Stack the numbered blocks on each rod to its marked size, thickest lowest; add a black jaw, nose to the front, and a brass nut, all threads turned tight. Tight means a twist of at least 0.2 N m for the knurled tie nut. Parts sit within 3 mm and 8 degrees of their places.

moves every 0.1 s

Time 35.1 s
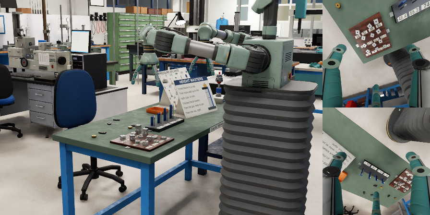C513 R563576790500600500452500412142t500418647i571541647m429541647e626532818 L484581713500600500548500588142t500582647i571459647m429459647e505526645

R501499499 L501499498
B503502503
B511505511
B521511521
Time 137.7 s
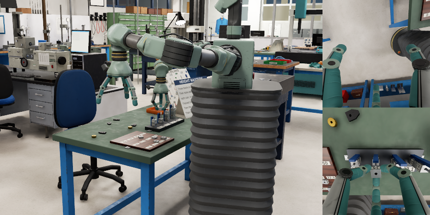C513 R500630786500600500589500545024t500478647i517509646m484509646e559545814 L459580596500600500523500597142t500582647i571459647m429459647e511532549

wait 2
Rt500509496m505494497
hold
R501499499
hold
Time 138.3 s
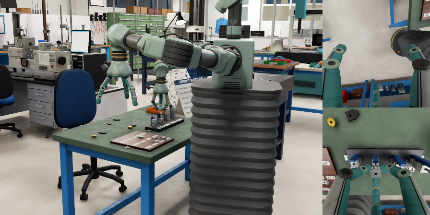C513 R500630786500600500589500545024t500478647i517509646m483509646e559545814 L459580596500600500523500597142t500582647i571459647m429459647e511532549

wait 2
R501500499499502499500
R502501499499503499500
R502502499498504498500
R502503499499504498500
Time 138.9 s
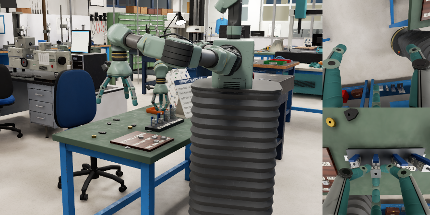C513 R500631786501600499590499543024t500478647i517509646m483509646e559545814 L459580596500600500523500597142t500582647i571459647m429459647e511532549

R501504499
R501504499
R501505500
R501504500
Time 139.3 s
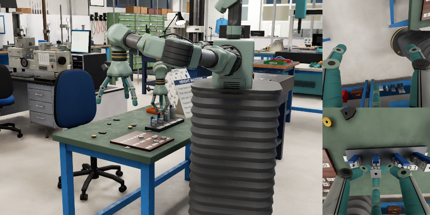C513 R500632785502600499591498541024t500478647i517509646m483509646e558546814 L459580596500600500523500597142t500582647i571459647m429459647e511532549

R501503500
hold
hold
hold
hold
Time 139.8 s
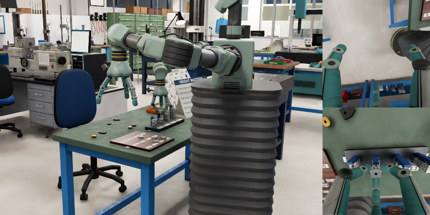C513 R500634786502600499591498541024t500478647i517509646m483509646e558547814 L459580596500600500523500597142t500582647i571459647m429459647e511532549

R501506500
R501514500
R501520500
R501521500
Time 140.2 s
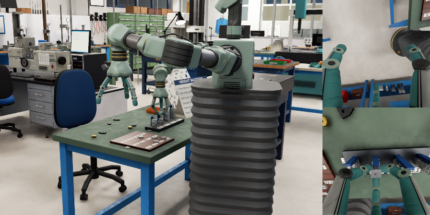C513 R500637786502600499591498541024t500478647i517509646m483509646e557548813 L459580596500600500523500597142t500582647i571459647m429459647e511532549

R501517500
R501513500t500507497i496495498m503496498
Rt500502499i499498499m501499499
Rt500499500i501500500m499500500
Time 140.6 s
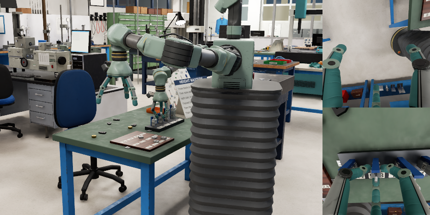C513 R500642786503600499591498541025t500478647i517509646m483509646e556551813 L459580596500600500523500597142t500582647i571459647m429459647e511532549

R501500500t500498500i502501500m498501500
Rt500497500i503501500m497502500
Rt500496500i504502500m496502500
Rt500496500i505503500m495503500
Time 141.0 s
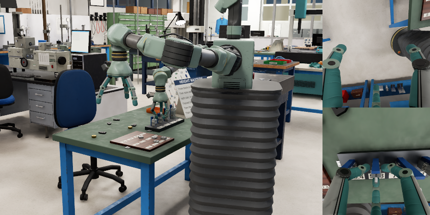C513 R500643786502600499591498541031t500474647i520511647m480511646e556551813 L459580596500600500523500597142t500582647i571459647m429459647e511532549

Rt500498500i504503500m496503500
hold
hold
R501498500
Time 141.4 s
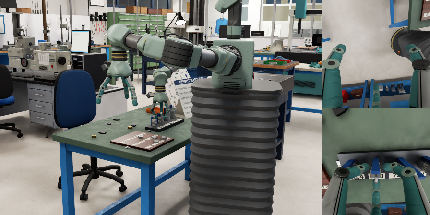C513 R500643786502600499591498541039t500472647i524513647m476513646e556551813 L459580596500600500523500597142t500582647i571459647m429459647e511532549

R501491500
R501482500500500501500
R501470499
R500462497501501502500
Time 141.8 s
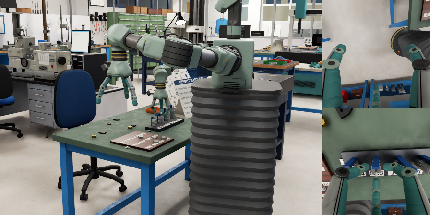C513 R500637785502600499591499541039t500472647i524513647m476514647e557549813 L459580596500600500523500597142t500582647i571459647m429459647e511532549

R499461492501503502500e500481501
R496466484501505501500
R491477471501509500500
R485487459500513500500
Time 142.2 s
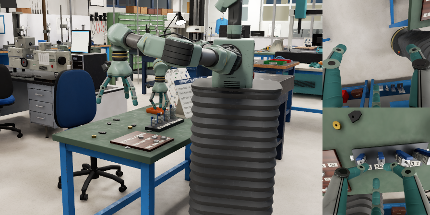C513 R499628781500600500593500536039t500472647i524514647m476514646e557544813 L459580596500600500523500597142t500582647i571459647m429459647e511531549

R481495447500518500500
R478498440500521500500
R477500435500522500500
R477500432500523500500
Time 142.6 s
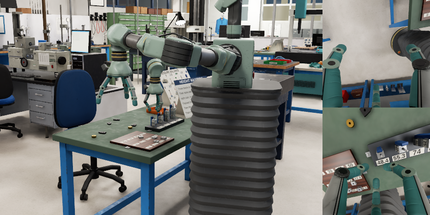C513 R491627764500600500599500516039t500472647i524514647m476514646e543545807 L459580596500600500523500597142t500582647i571459647m429459647e511531549

R477500432500523500500e448510462
R477500434500522501500e449509458
R479501440500520501500
R482504447500518501500
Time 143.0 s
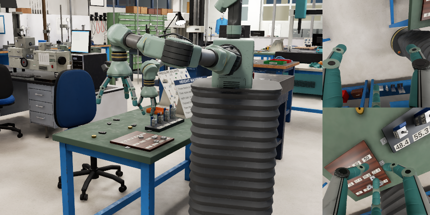C513 R483627740500600501599500489039t500472647i524514647m476514646e527548794 L459580596500600500523500597142t500582647i571459647m429459647e511532549

R486511458499515500500
R490519470499511500500
R495527482
R498531491
